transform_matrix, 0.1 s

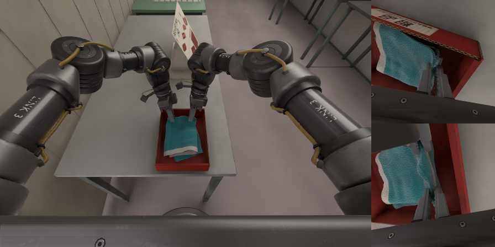R 562 -25 859, -34 23 -91, 94 1 -35, 8. L 561 60 859, -31 -23 -92, 95 -1 -31, 8. Base. Head 0 55. Camera 123 0 1441, 57 0 -82, 0 -100 0
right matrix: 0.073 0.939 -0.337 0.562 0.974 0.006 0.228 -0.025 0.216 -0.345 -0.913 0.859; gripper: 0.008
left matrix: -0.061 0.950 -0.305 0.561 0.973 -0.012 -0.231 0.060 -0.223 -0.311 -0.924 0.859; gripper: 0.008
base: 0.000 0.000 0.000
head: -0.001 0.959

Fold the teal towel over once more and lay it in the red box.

right matrix: 0.073 0.940 -0.334 0.570 0.975 0.004 0.224 -0.025 0.212 -0.342 -0.915 0.852; gripper: 0.006
left matrix: -0.061 0.951 -0.303 0.569 0.974 -0.010 -0.227 0.061 -0.219 -0.309 -0.925 0.852; gripper: 0.004
